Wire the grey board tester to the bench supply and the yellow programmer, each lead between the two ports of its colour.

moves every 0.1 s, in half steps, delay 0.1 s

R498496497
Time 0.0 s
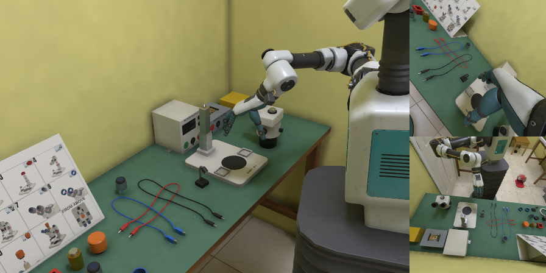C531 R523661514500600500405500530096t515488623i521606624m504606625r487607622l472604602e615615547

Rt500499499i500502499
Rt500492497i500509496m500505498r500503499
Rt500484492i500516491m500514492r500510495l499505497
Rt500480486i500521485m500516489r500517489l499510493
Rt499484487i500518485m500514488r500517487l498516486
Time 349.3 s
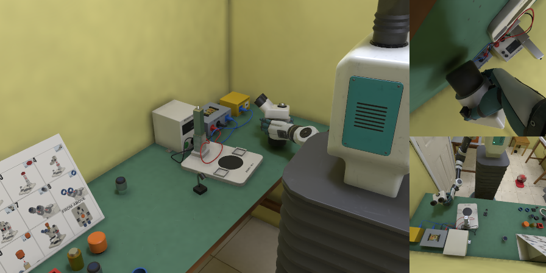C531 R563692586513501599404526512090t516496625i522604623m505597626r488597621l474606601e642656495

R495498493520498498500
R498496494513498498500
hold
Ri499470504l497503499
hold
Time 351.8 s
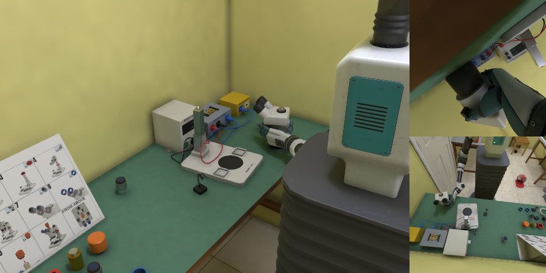C531 R563695584518486597406526521090t514496625i522604623m505597627r488597621l473613596e636659493

Rt502555495m500475497l499497503
R499498498t501547498i498476504m500478498l499498502
Rt500520502i499490502m500491500l500499501
R499500498t499500500i501501500m500501500r500501500l501497501
Rt499498499i501503500m500503500r500503500l499504496
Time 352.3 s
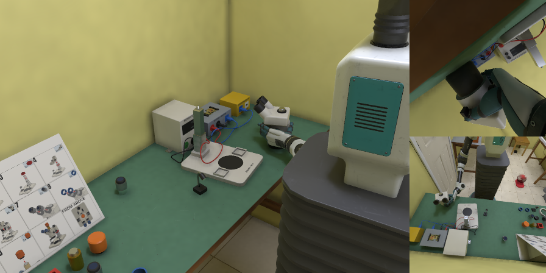C531 R563695584518485597406526521091t515495625i521605623m504598627r488597621l473610598e635659493

Rt499497499m500505500r500505500l499505496
Rt500489495i500511494m500516494r500517495l497513488
Rt500477489i500519486m500526485r500524488l495517481
Rt499471479i500521482l495515482
Rt498485488i500510491m500512491r500511493l496510487
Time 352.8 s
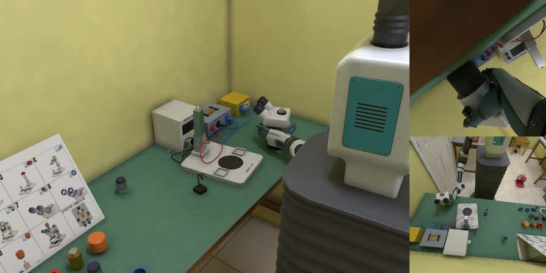C531 R563696584518485597406527521096t515475617i522623613m504620617r488619614l470623585e635659493

Rt501496495i500501499r499507495l499502497
Rl501497504
Ri500498502r500502498
Rl501497504
Rl501498504
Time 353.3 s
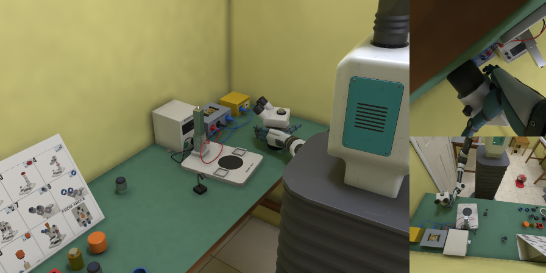C531 R563695584518486597406526521096t515466609i521627609m504627611r487628607l469626582e635659493

Rl501498504
hold
hold
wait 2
R498498501
R496500501
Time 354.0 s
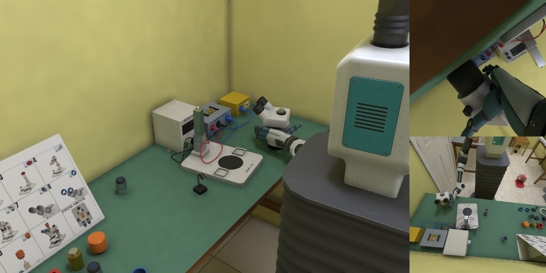C531 R563695584518486597406526521096t516466609i521627609m504627611r488628607l470623586e635659493

hold
hold
hold
R498494490
R495490479
R492486464
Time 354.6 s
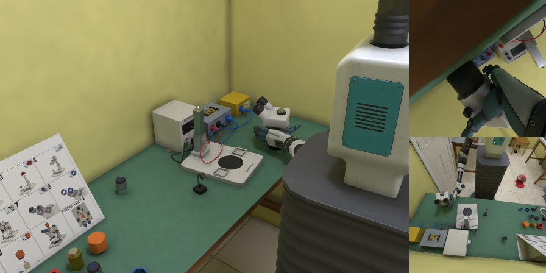C531 R563696584518486597406526521096t516466609i521627609m504627611r488628607l470623586e635660493

R489480454
R489478446
R489476446500502500500
R490466448497502502500
R489448454492502503500
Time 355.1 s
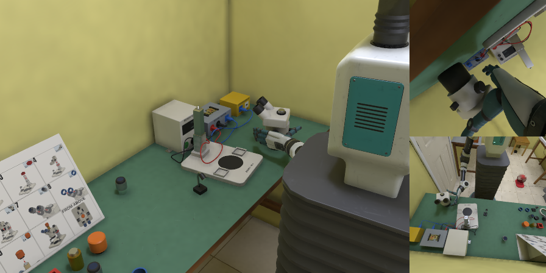C531 R561692573518486597406526522096t516466609i521627609m504627611r488628607l470623586e637661484

R494428467486502505500
R497412482481504508500
R498404494476506512500
R497402500475506513500
R493400507473508514500
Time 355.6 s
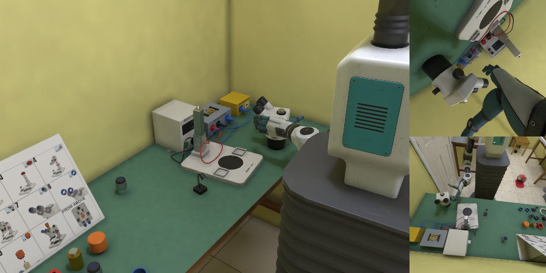C531 R560675566522501598405523521096t516466609i522627609m504627611r488628607l470623586e638661474

R486402515469508515500
R478404521466508514500
R474410523464506515500
R476418524466506514500
R479424522470506514500
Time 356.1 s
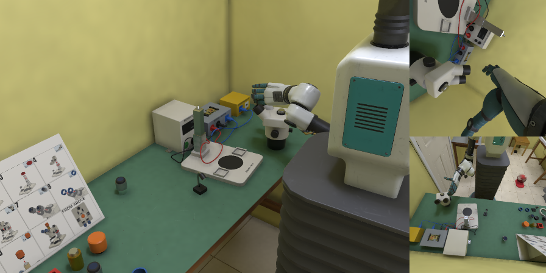C531 R557652570525530592404517521096t516466609i522627609m504627611r488628607l470623586e625665482

R486444515478504511500
R490462507486504508500
R496480501
hold
hold
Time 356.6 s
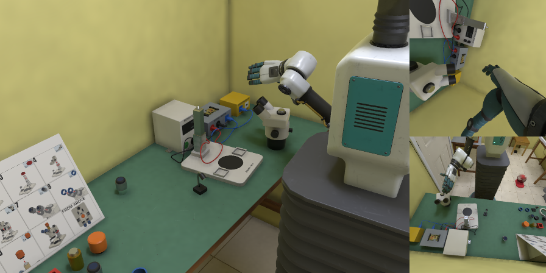C531 R554640573525547584403513522096t516466609i522627609m504627611r488628607l470623586e617662500

R499498498
hold
hold
hold
hold
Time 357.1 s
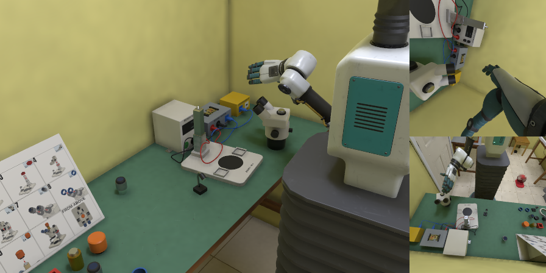C531 R554640573525547585403513522096t516466609i522627609m504627611r488628607l470623586e617662500

hold
hold
hold
hold
hold
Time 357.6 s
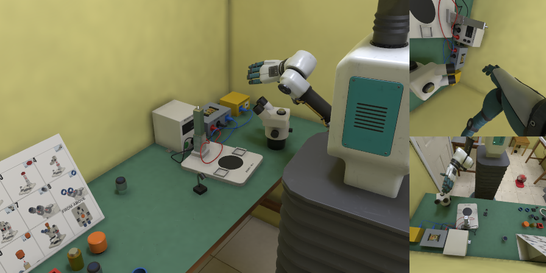C531 R554640573525547585403513522096t516466609i522627609m504627611r488628607l470623586e617662500

done
